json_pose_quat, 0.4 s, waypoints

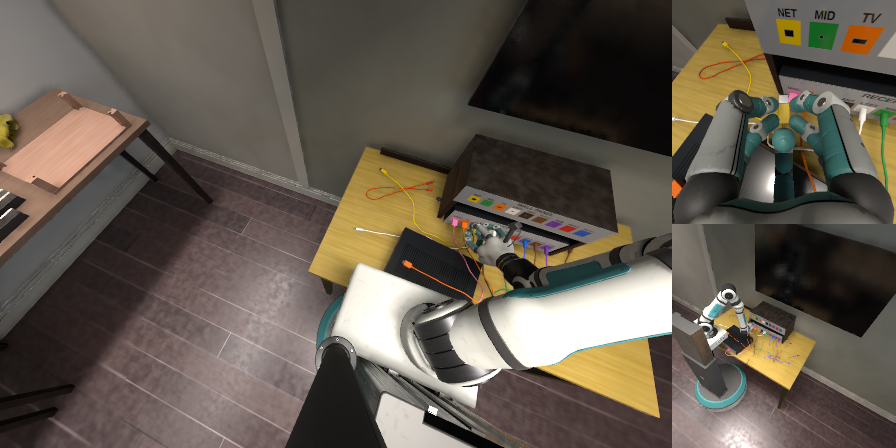R 453 -125 924, 74 37 -57, -26 -62 -74, 23, tips 0 -24 147, 23 -7 147, 9 9 144, 12 -17 93, -11 -7 145. Base. Camera -3 207 1637, 39 16 -91, 37 -93 0
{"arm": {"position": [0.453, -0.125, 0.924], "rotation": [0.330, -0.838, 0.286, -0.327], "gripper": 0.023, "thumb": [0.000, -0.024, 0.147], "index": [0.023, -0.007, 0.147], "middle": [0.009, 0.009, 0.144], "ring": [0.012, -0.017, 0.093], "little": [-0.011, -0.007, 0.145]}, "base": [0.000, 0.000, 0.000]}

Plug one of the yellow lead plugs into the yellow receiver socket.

{"arm": {"position": [0.489, -0.173, 0.849], "rotation": [0.198, -0.830, 0.387, -0.349], "gripper": 0.008, "index": [0.023, -0.008, 0.147], "middle": [-0.002, -0.001, 0.135], "ring": [0.012, -0.017, 0.094], "little": [0.003, 0.002, 0.135]}}
